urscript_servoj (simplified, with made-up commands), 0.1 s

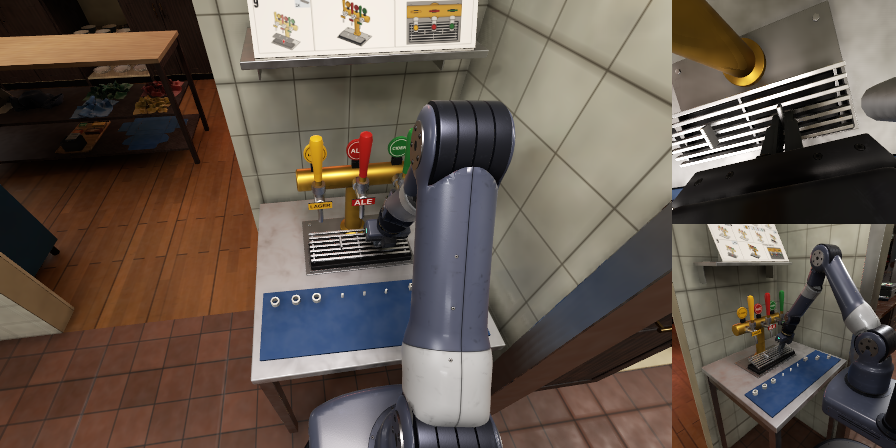R joints 9 47 95 17 18 -24, 565 -55 66, 36 4 -93, 0 -100 -4, 5. Torso joints 511. Base. Head -8 47. Camera 20 143 756, 67 -9 -74, -13 -99 0
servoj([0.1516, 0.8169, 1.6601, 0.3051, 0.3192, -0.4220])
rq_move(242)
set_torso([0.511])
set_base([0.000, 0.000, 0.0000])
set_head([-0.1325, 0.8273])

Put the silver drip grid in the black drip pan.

servoj([0.1593, 0.8308, 1.6610, 0.3510, 0.3074, -0.4719])
rq_move(254)
